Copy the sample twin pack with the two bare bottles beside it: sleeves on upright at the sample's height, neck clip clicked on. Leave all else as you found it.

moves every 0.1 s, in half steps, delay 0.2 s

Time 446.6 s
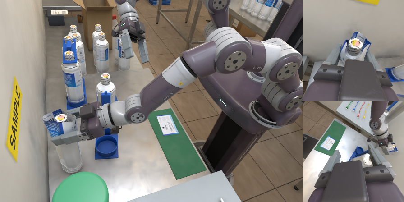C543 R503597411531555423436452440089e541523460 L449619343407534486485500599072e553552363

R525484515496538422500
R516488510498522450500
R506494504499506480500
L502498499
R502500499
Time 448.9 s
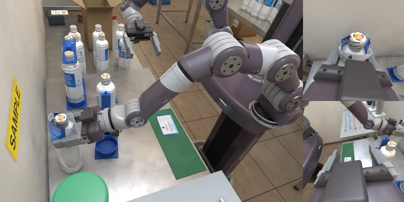C543 R508593414534534412407500464094e538525465 L449624343407533486485500599070e552556362

L503536501
L503534501
L503536501
L503534501
L503526501
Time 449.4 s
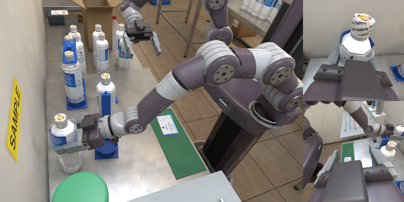C543 R508593414534534412407500464094e538525465 L449632343407534486485500599070e550561362

L503518501
hold
L503502501
hold
hold
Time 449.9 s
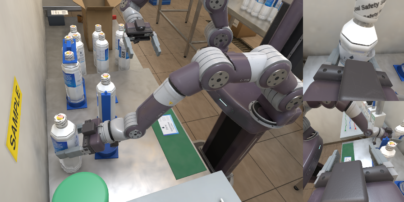C543 R508593414534534412407500464094e538525465 L449637343407534486485500599069e548565362

L503500501500500500524
hold
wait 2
L521490501
L556480506
L585480510505498493500
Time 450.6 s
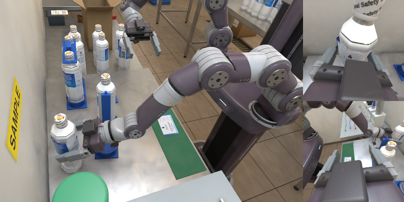C543 R508593414534534412407500464094e538525465 L449637343407534486485500599093e548566362

L598492515514494478500
L603510521520488464500
L608526530525486455500
L612534539528486453500
L616536542528486453500
